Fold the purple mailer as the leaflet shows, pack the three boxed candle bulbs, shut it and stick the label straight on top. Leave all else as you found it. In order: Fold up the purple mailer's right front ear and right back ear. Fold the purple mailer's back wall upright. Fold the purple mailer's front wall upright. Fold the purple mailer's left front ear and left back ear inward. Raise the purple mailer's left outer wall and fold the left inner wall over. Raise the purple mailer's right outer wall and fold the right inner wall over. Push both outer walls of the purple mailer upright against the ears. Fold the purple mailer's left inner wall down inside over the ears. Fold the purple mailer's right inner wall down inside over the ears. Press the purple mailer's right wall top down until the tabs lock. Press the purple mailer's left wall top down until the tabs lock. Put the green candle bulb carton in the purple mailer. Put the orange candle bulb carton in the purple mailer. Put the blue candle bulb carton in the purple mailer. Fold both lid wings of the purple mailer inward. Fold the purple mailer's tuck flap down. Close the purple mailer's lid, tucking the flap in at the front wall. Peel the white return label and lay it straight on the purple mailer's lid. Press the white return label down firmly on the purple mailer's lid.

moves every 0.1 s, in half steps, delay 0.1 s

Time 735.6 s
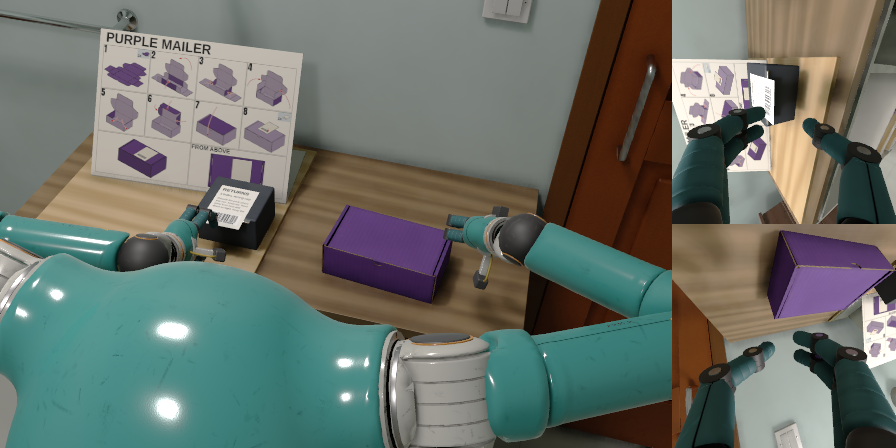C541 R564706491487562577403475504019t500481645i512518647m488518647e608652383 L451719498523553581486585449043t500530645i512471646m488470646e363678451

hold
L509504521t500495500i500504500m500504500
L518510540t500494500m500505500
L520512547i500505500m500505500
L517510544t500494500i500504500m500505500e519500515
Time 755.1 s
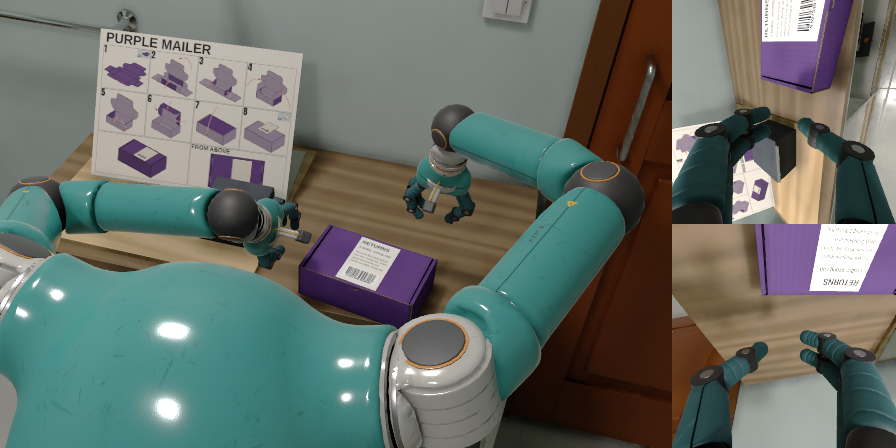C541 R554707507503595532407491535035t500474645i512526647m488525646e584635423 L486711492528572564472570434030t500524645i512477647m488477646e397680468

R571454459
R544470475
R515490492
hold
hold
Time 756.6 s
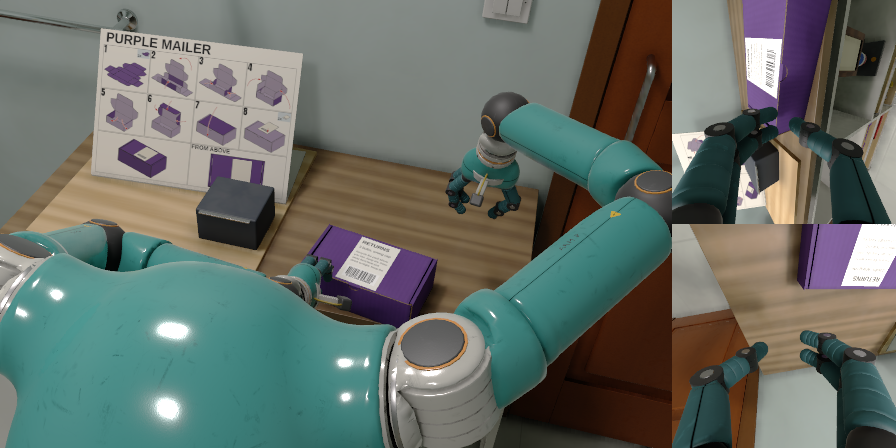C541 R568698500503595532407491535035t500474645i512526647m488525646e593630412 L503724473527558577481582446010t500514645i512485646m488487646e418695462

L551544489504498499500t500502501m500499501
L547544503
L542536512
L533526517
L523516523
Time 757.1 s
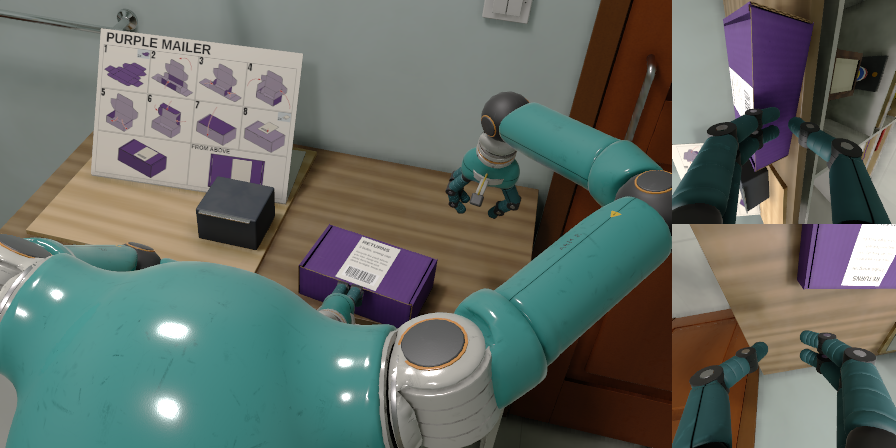C541 R568698500503595532407491535035t500474645i512526647m488525646e593630412 L515734473526555580483584448009t500514645i512487647m488488647e431700455

L515506529501502498500
L512500532e501486511
L511498536
L512500539
L511502536
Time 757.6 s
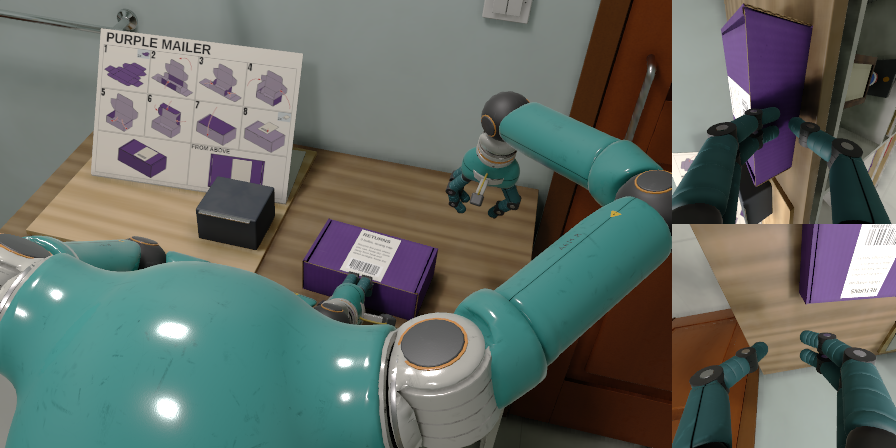C541 R568698500503595532407491535035t500474645i512526647m488525646e593630412 L519736481527554580483584449009t500514645i512487647m488487647e432698456

L511500536
L513498537
L510498530i500499500
hold
hold
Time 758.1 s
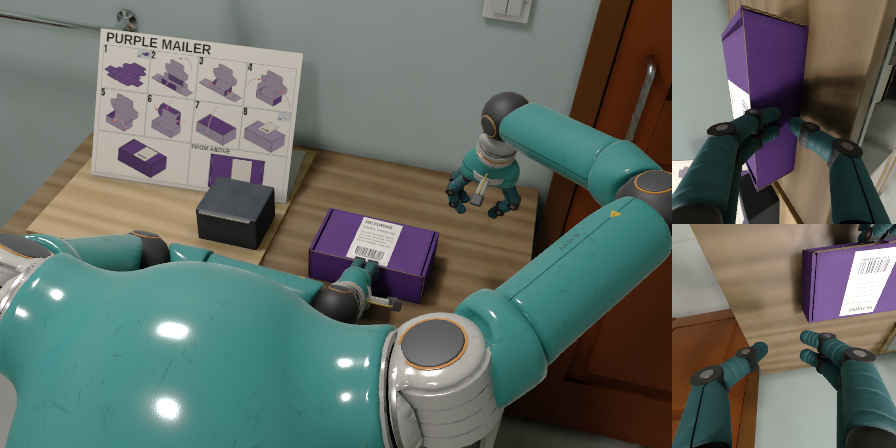C541 R568698500503595532407491535035t500474645i512526647m488525646e593630412 L522736490527554580483584449010t500514645i512487647m488487647e434696458

hold
hold
R461518512501498502500
R423536522503496505500e473514538
R405544528502494507500e464520546
R409540531504494507500e463524546
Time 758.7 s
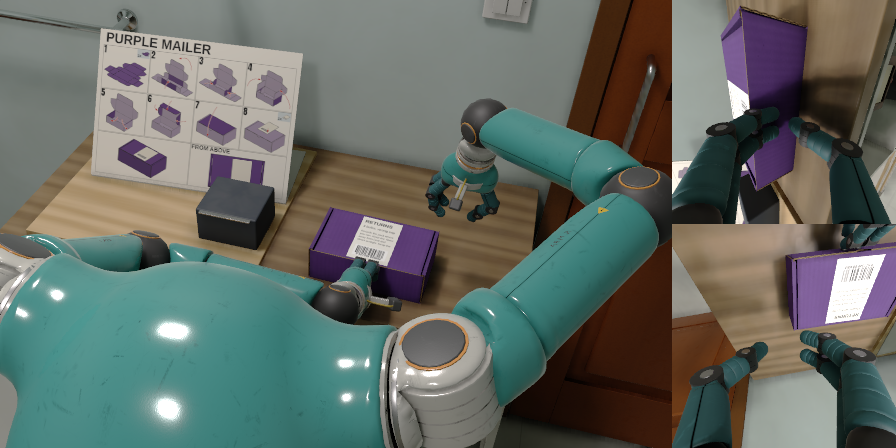C541 R557703503500594533406488533035t500473645i512526647m488525646e590632416 L522736489527554580483584448010t500514645i512487647m488487647e433696458

R409542529504492509500e463528544 L500500500
R410546527504492509500e462532541 Le503496505
R410544527506492510500e460534539
R412538526505490512500e459534534
R422538520503490511500
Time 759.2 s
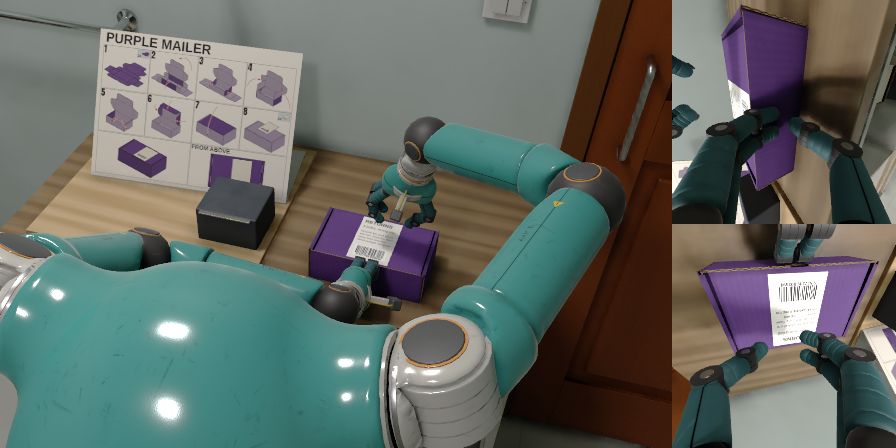C541 R532714510489593536406479526035t500473645i512526647m488525646e580640428 L522736490527554580483584449010t500514645i512487647m488487647e434696459

R435532517504492509500
R462532510
R489530503
R500530500
R501528498
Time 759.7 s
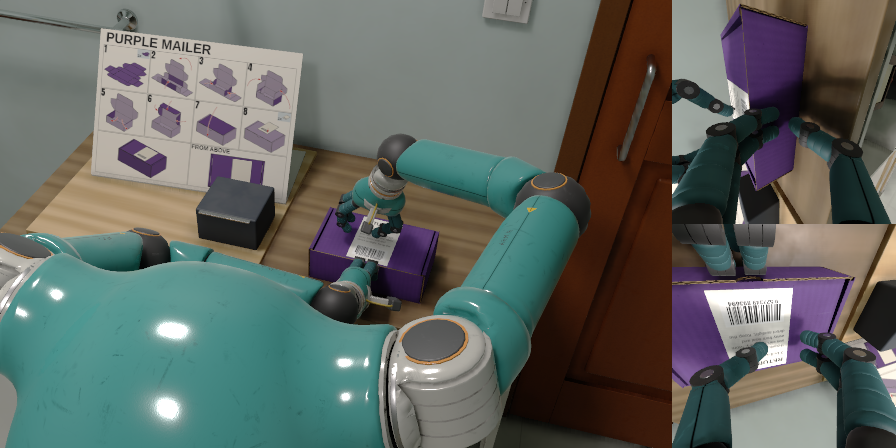C541 R521723513483591537406474521034t500474645i512526647m488525646e572648433 L522736489527554580483584449010t500514645i512487647m488487647e434696458

R499522498
R498518499t500498502
R496500499
R496480493
R489476466t500497502e520474487
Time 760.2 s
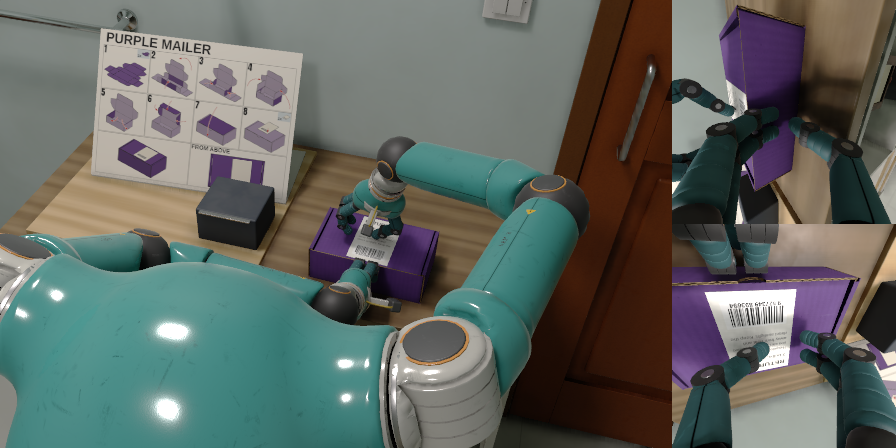C541 R521723513483592536406475521034t500475645i512526647m488525646e572648433 L522736489527555579483584448010t500514645i512487647m488487647e434696458

R482480443e526470480
R486506455t500501500e516490488
R495524482t500501499
R500532500
R501528502
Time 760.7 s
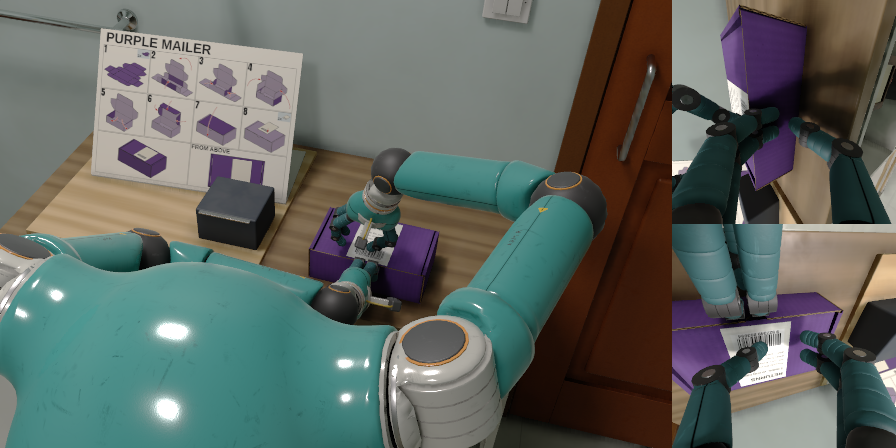C541 R518723505483591537406474521034t500474646i512526647m488525646e576645431 L522736489527554580483584448010t500514645i512487646m488487647e434696458

R501522498
R499520498
R496520499t500496502
Rt500495503
R496514499t500494503
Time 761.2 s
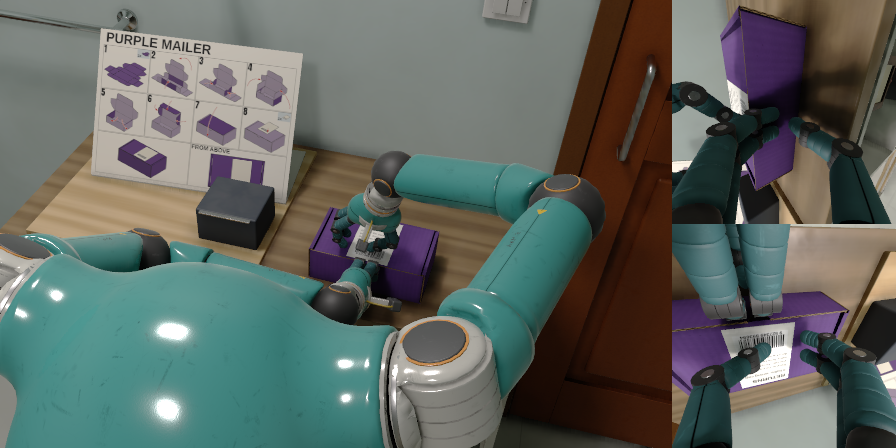C541 R519724505484591537406475521031t500477643i512526647m488525646e576646431 L522736489527554580483584449010t500514645i512487646m488487647e434696458

R496498499t500493503
R498482499498500501500t500493503
R511480499496504493500t500494502
R523484500496506484500t500499500
R525496499493506479500t500502499
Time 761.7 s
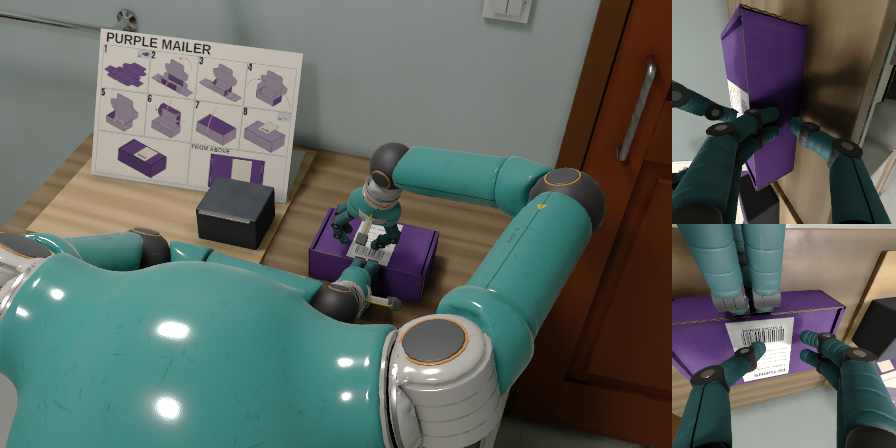C541 R520721505488593535405479523038t500470647i512526647m488525646e576644431 L522736490527554580483584449010t500514645i512487646m488487647e434696459

R525502501493506479500t500503499
R515514500495504486500
R506526500
R502532499e493512504
R500528500e493510504
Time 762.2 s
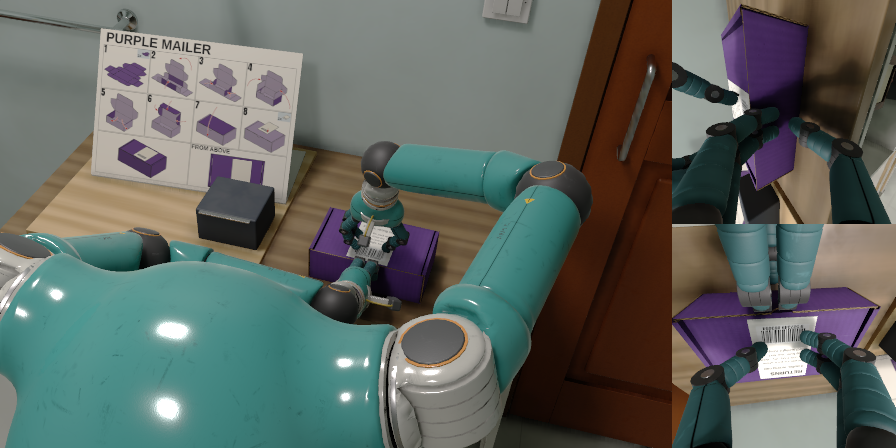C541 R525724505500595532404491527035t500473646i512526647m488525646e572643434 L522736489527554580483584449010t500514645i512487646m488487647e434695458

R496524499
R496520499
R498502499t500500501
R499484504
R507476533
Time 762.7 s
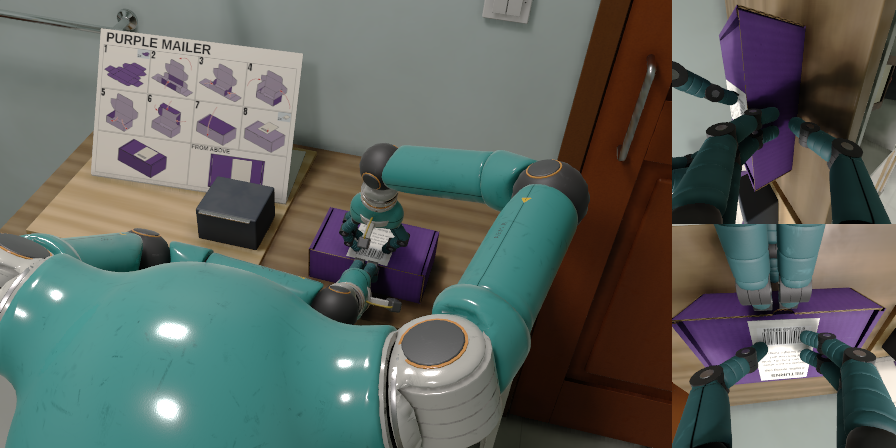C541 R525724505501595532404492527035t500473645i512525647m488525646e571643434 L522736489527555579483584448010t500514645i512487646m488487647e434696458

R517478559
R513504543
R506524516
R501530502
R500528500
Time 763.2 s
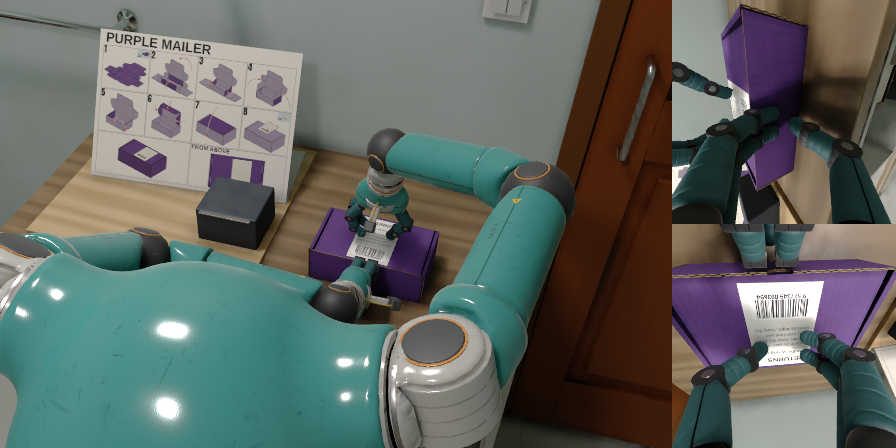C541 R527724513500595532404491527034t500474646i512525647m488525646e568645436 L522736490527554580483584449010t500514645i512487646m488487647e434695458

R498524499
R498520499
R498502499
R499484504t500498501e502484501
R508476531
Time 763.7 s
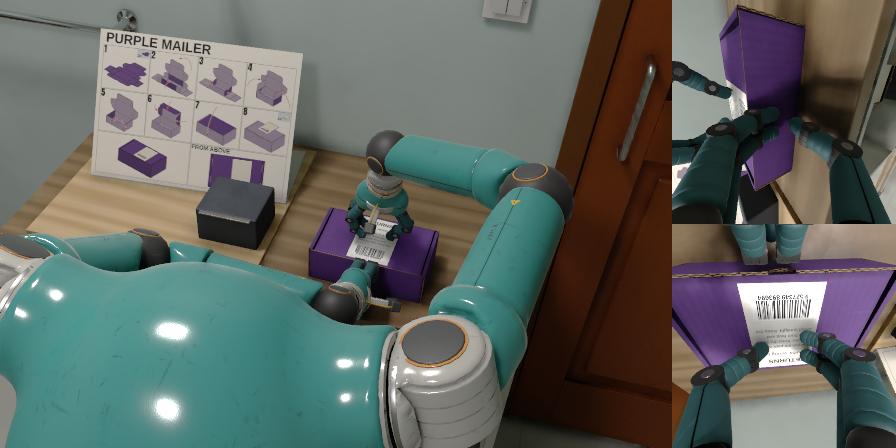C541 R527724513501595532404492527034t500474645i512525647m488525646e567646436 L522736489527554579483584448010t500514645i512487646m488487647e434696458

R519478559
R514504545t500501500
R505524518t500501500
R500530500
R501528498
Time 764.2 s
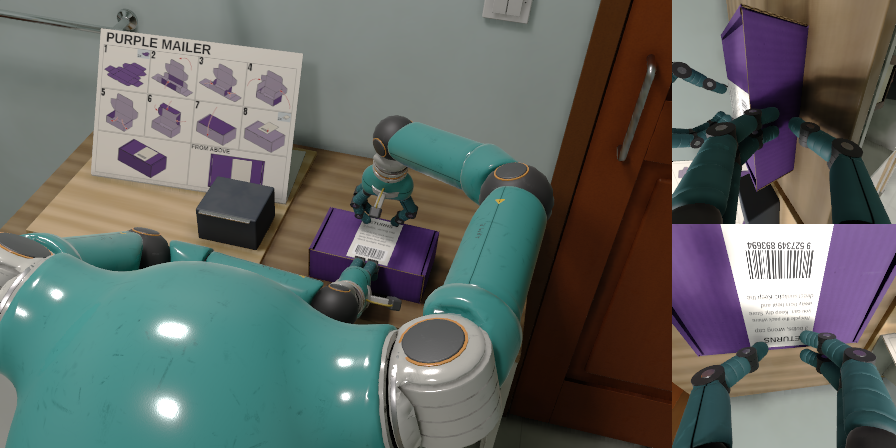C541 R530724522500595532404491527034t500474645i512525647m488525646e562648439 L522736490527554580483584449010t500514645i512487646m488487647e434695458

R499524498t500499500
R499520498t500498501
R499502498
R499484498
R498482499t500497502
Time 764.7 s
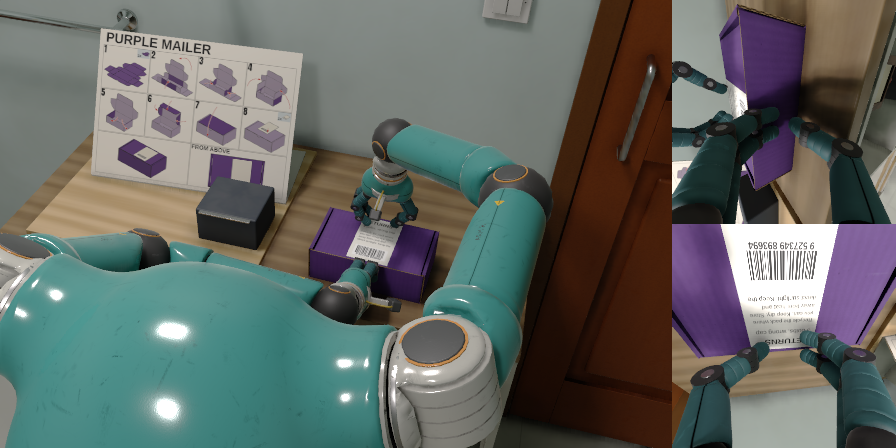C541 R530724522501595532404492527033t500475645i512525647m488525646e562649439 L522736489527554579483584448010t500514645i512487646m488487647e434696458

R500484500t500499501
Rt500501500
Rt500501499
hold
R500502500
hold
R498504501
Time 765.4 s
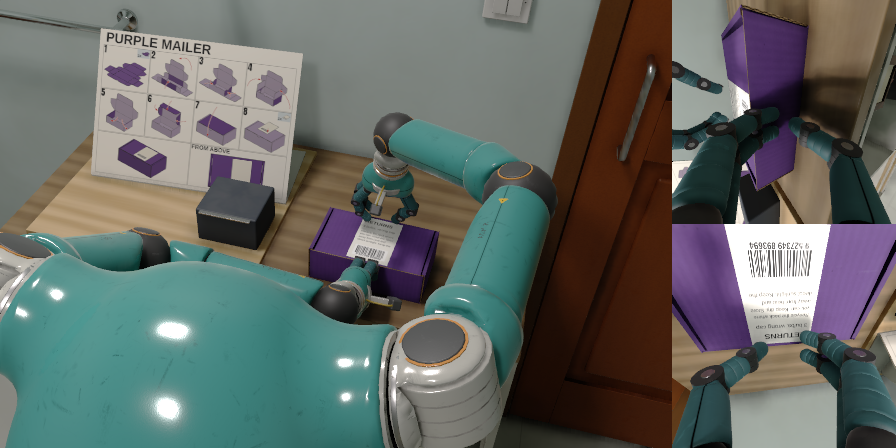C541 R530721522500595532404491527034t500474645i512525647m488525646e563647438 L522736490527554580483584449010t500514645i512487646m488487647e434695458

hold
hold
hold
R513474491t500496500i500504500m500504500 L495494482t500504500i500496500m500495500
R528450483t500487500i500513500m500513500e533460484 L487486465t500513500i500488500m500487500
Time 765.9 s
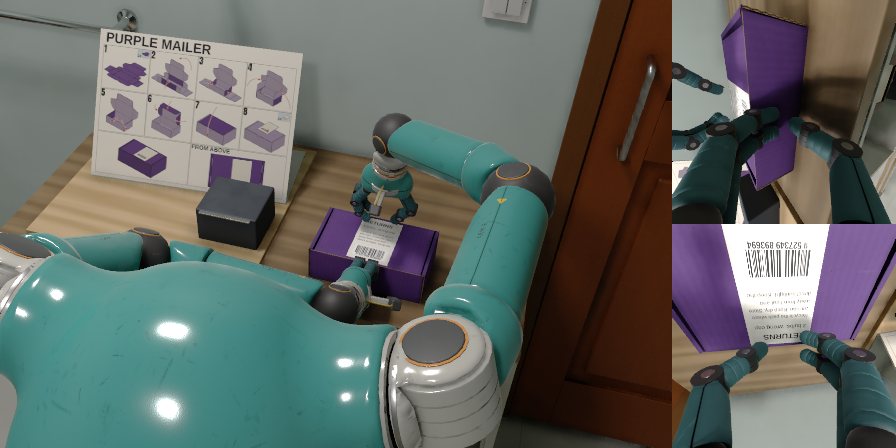C541 R530721522500595532404491527034t500474645i512525647m488525646e562647439 L522735489527554580483584449010t500514645i512487646m488487647e434695458

R544440477t500483500i500517500m500517500 L480476461t500520500i500481500m500480500
R554450469 L474470466
R565458466 L468460474
R573464462 L464452482
R575468461 L462448486e476482518
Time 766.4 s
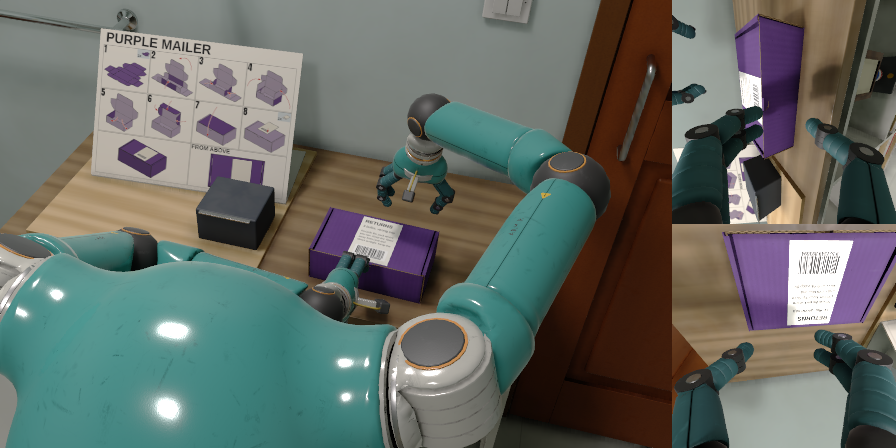C541 R544707514500595532404491527068t500457645i512542647m488542646e575638431 L515727480527554580483584449049t500534646i512468647m488468647e430696459

R575468461 L462448487e478478519
R573466460 L460448487
R568468463e540476451 L464452486
R544482477 L477470492
hold
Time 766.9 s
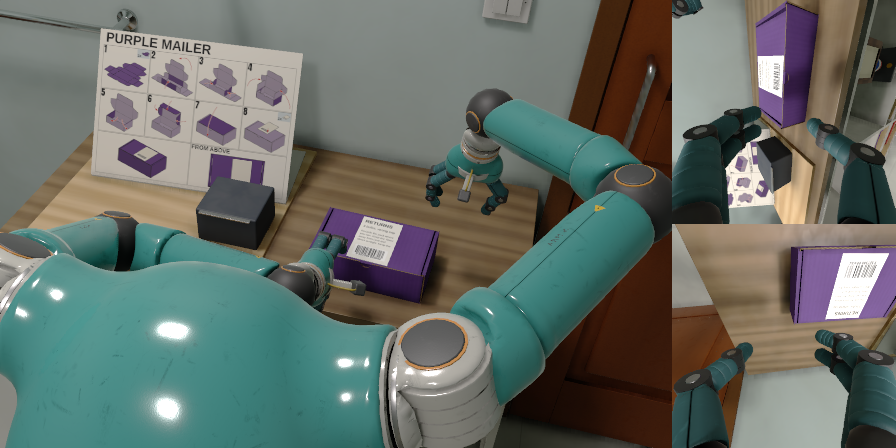C541 R563699504500595532404491527069t500456645i512542647m488543646e589632417 L505714477527554580483584449050t500534645i512467647m488467647e423692463

hold
hold
hold
hold
L502500499
R500500500
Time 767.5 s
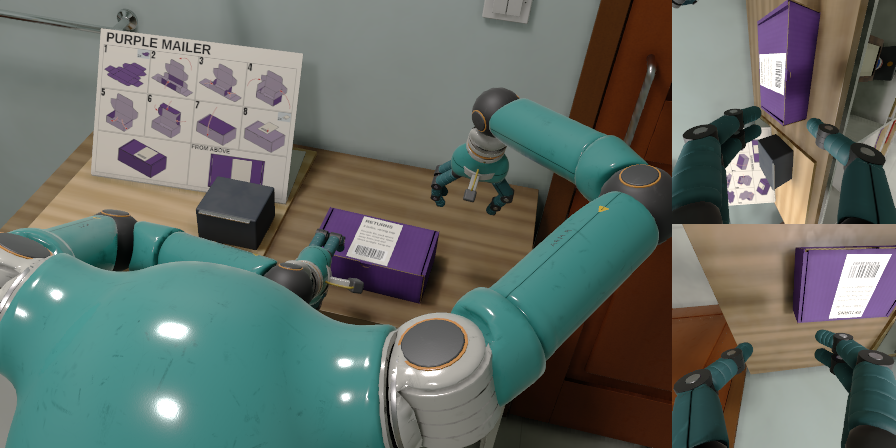C541 R564699504500595532404491527069t500456645i512542647m488543646e590631416 L505713477527554580483584449050t500534645i512467647m488467647e423691463

hold
hold
hold
hold
hold
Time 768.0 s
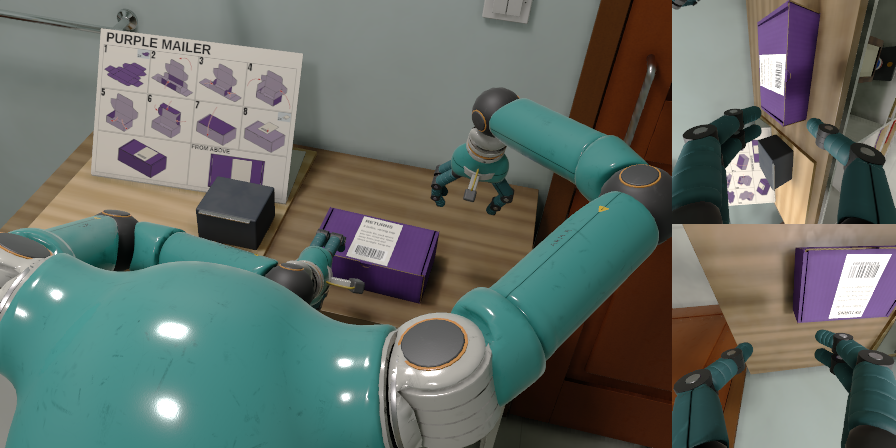C541 R564699504500595532404491527069t500456645i512542647m488543646e590631416 L505713477527554580483584449050t500534645i512467647m488467647e423691463

hold
hold
hold
hold
hold
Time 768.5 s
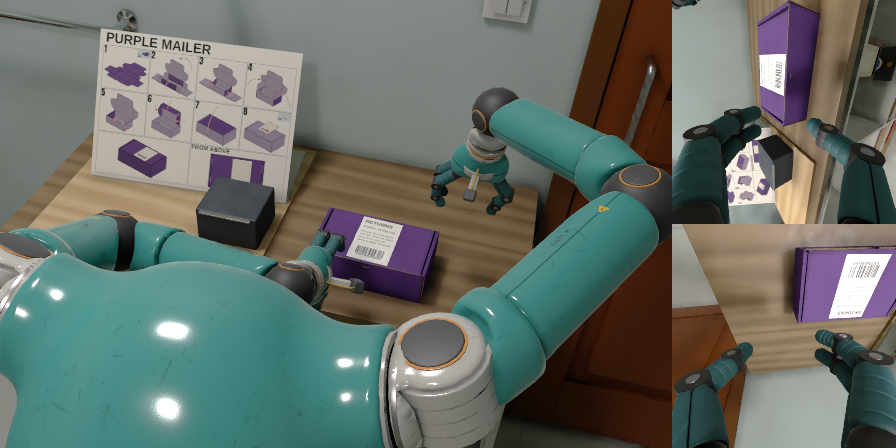C541 R564699504500595532404491527069t500456645i512542647m488543646e590631416 L505713477527554580483584449050t500534645i512467647m488467647e423691463

done
